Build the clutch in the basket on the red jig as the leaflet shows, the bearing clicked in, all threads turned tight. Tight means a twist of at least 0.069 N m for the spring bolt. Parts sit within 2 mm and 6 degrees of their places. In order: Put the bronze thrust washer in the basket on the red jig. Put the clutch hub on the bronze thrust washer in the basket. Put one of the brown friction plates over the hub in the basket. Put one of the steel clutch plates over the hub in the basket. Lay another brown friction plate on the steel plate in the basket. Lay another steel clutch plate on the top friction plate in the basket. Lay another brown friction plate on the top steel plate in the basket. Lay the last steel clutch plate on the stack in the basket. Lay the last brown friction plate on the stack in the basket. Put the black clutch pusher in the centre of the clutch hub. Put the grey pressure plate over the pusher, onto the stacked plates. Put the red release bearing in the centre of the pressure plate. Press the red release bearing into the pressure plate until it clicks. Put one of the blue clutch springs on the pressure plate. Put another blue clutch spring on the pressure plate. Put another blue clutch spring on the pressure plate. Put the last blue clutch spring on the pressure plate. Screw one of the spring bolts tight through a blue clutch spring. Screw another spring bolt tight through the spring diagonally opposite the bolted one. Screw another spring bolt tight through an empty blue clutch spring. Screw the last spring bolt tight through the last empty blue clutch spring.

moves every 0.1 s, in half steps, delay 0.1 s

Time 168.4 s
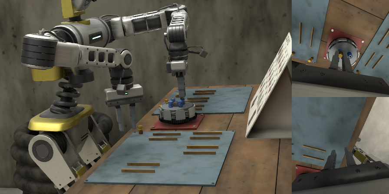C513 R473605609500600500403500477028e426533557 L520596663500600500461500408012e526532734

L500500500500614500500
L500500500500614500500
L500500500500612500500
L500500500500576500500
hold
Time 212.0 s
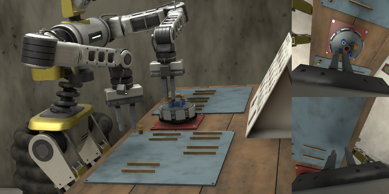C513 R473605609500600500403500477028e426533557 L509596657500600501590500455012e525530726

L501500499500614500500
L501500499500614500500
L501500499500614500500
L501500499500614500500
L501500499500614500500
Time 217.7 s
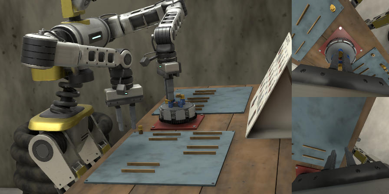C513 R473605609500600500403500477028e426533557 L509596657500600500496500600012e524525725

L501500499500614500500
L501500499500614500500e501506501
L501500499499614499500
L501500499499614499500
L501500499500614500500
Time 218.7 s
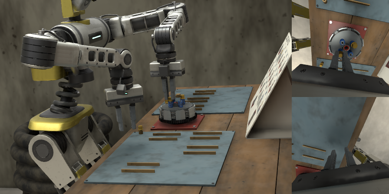C513 R473605609500600500403500477028e426533557 L509596657500600500584500446012e525530726

L501500499500614500500
L501500499500614500500
L501500499500614500500
L501500499500614500500
L501500499500614500500
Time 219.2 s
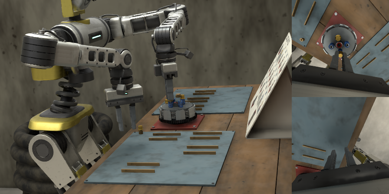C513 R473606609500600500403500477028e426533557 L509596657500600500491500400012e526532727

L501500499500614500500e500500500
L501500499500614500500
L501500499499616499500
L501500499499616499500
L501500499500600500500
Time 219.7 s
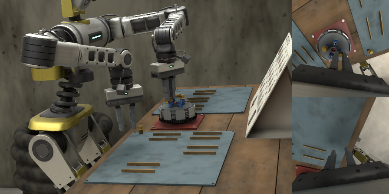C513 R473605609500600500403500477028e426533557 L509596657500600500407500462012e526533727

L503500497500556500500
hold
hold
L500500500500500500500
hold
hold
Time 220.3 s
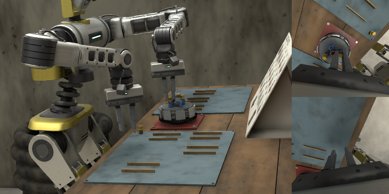C513 R473605609500600500403500477028e426533557 L509596657500600500400500497012e526534727

hold
hold
L501500499500500500510
L501500499500500500509
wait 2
L500500500500474500500
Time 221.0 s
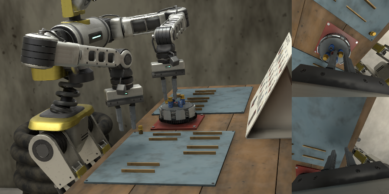C513 R473606609500600500403500477028e426533557 L510596657500600500400500497021e526534727

L500500500500426500500
L500500500500396500500
L500500500500388500500
L500500500500386500500
L500500500500386500500
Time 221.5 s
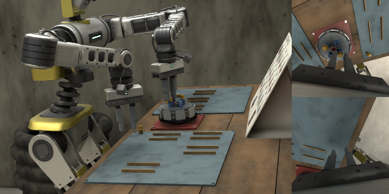C513 R473606609500600500403500477028e426533557 L510596657500600500441500420021e526533727

L500500500500386500500e499490496
L500500500500384500500
L500500500500384500500
L500500500500386500500
L500500500500386500500
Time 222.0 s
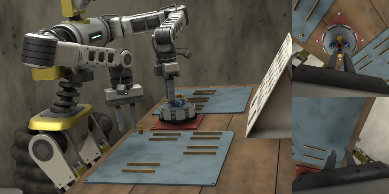C513 R473606609500600500403500477028e426533557 L510596657500600500544500410021e526532727

L500500500500386500500
L500500500500386500500e499490499
L500500500500386500500
L500500500500386500500
L500500500500386500500
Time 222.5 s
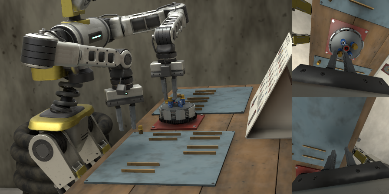C513 R473606609500600500403500477028e426533557 L510596657500600500600500498021e525530726

L500500500500386500500
L500500500500386500500e497486494
L500500500500386500500
L500500500500386500500
L500500500500386500500
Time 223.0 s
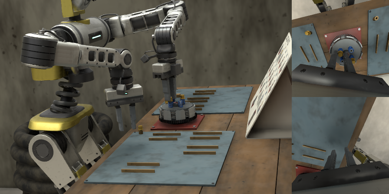C513 R473605609500600500403500477028e426533557 L510596657500600500548500588021e525527726

L500500500500386500500
L500500500500386500500
L499500501500386500500
L500500500500412500500
L500500500500458500500
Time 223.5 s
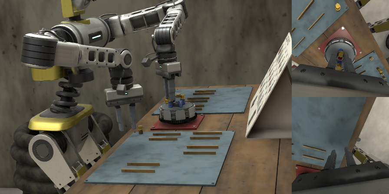C513 R473606609500600500403500477028e426533557 L510596657500600500452500587021e525526726

L500500500500488500493
hold
L501500499500502500495
hold
L501500499500500500496
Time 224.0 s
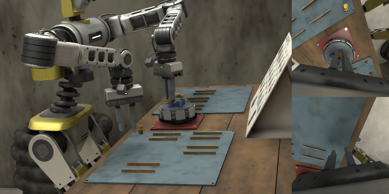C513 R473605609500600500403500477028e426533557 L510596657500600500447500585012e525526726

hold
L501500499500526500496
L501500499500572500500
L501500499500604500500e500502500
L501500499500614500500
L501500499500614500500
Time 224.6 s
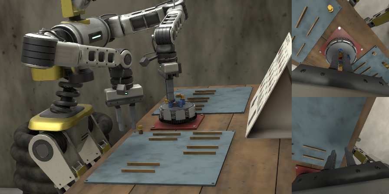C513 R473606609500600500403500477028e426533557 L510596657500600500502500600012e525527726

L501500499500614500500
L501500499499614499500
L501500499499614499500
L501500499500614500500
L501500499500614500500
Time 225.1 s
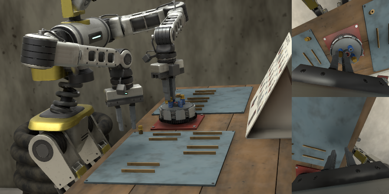C513 R473605609500600500403500477028e426533557 L509597657500600500590500544012e525530726

L501500499500616500500
L501500499500616500500e500498500
L501500499499614499500
L501500499499614499500
L503500500500614500500
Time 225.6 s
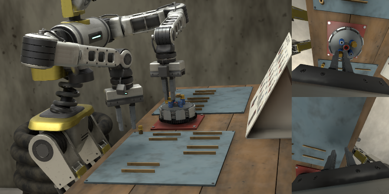C513 R473605609500600500403500477028e426533557 L509597657500600500581500441012e525531726

L503500500500614500500
L503500500500614500500
L503500497500614500500
L503500497500614500500
L503500497499614499500
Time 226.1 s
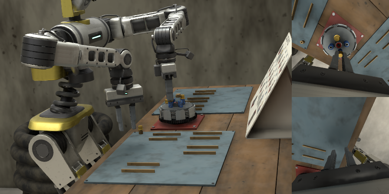C513 R473605609500600500403500477028e426533557 L509597657500600500485500401012e526533727

L503500497499614499500
L503500497500614500500
L503500497500614500500e500498500
L503500497499614499500
L503500497499588499500
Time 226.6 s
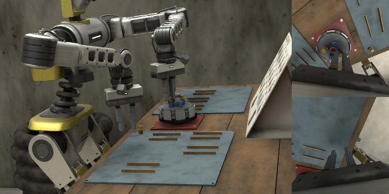C513 R473605609500600500403500477028e426533557 L509597657500600501405500468012e526534727

L503500497499542499500
hold
hold
L500500500500500500500
hold
hold
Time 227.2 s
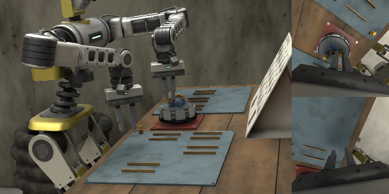C513 R473605609500600500403500477028e426533557 L509597657500600500400500497012e526534727

hold
L501500499500500500510
L501500499500500500509
hold
hold
L499500501500496500500
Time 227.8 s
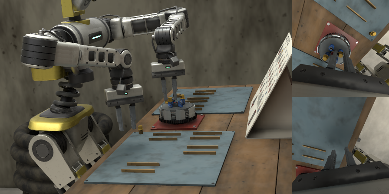C513 R473606609500600500403500477028e426533557 L510597657500600500400500497021e526534727

L500500500500460500500
L501500499500414500500
L501500499500392500500
L500500500500388500500
L500500500500386500500
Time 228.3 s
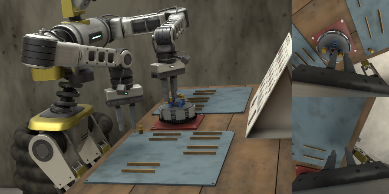C513 R473606609500600500403500477028e426533557 L510597657500600500429500430021e526534727

L500500500500386500500
L500500500500386500500e499490496
L500500500500386500500
L500500500500384500500
L500500500500384500500
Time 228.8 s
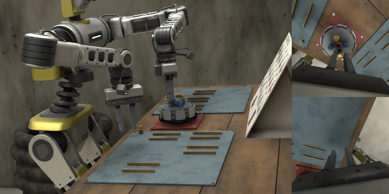C513 R473606609500600500403500477028e426533557 L510597657500600500530500405021e526532727

L500498500500386500500
L500500500500386500500
L500500500500386500500
L500500500500386500500e499488499
L500500500500386500500
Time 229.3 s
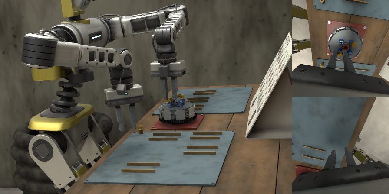C513 R473606609500600500403500477028e426533557 L510597657500600500598500483021e525531727

L499500501500386500500
L500500500500386500500
L500500500500386500500
L499500499500386500500
L500500500500386500500e497488494
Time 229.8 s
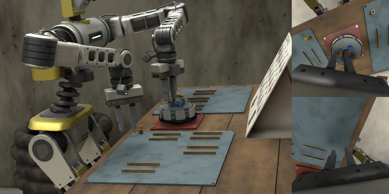C513 R473606609500600500403500477028e426533557 L510597657500600500561500579021e525529726

L500500500500386500500
L500500500500386500500
L500500500500386500500
L500500500500388500500
L500500500500424500500
